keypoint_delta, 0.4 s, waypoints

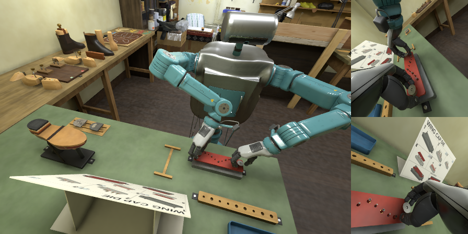R 134 564 409, 0 100 0, -75 0 -66, 29, tips 15 25 124, 24 69 125, 6 69 125. L 307 564 362, 1 100 -1, 100 -1 1, 29, tips 15 -25 124, 24 -69 125, 6 -69 125. Base. Camera 1478, 4 66 75, 100 -6 0

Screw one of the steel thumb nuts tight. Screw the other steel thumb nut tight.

R500500500477499520524499482t499499500i500501500m500500500 L501500501493501532503501472t499500499i500500500m500500500 B500499500
